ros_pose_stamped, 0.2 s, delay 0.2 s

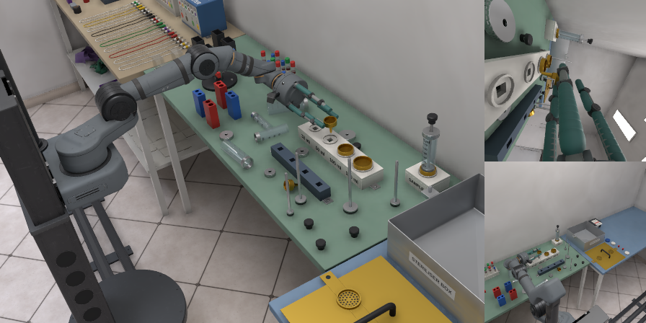R 741 -250 126, 14 -98 -14, 81 3 58, 46. Base. Camera -47 -1431 1069, 31 74 -60, 87 -47 -13
pose: {position: {x: 0.7406, y: -0.2503, z: 0.1262}, orientation: {x: 0.646, y: 0.391, z: -0.256, w: 0.603}}
gripper: {position: 0.0463}
base: {forward: 0.0000, left: 0.0000, turn_left: 0.000}

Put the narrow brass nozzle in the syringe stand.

pose: {position: {x: 0.7402, y: -0.2524, z: 0.1114}, orientation: {x: 0.615, y: 0.410, z: -0.305, w: 0.600}}
gripper: {position: 0.0369}
base: {forward: 0.0000, left: -0.0001, turn_left: 0.000}
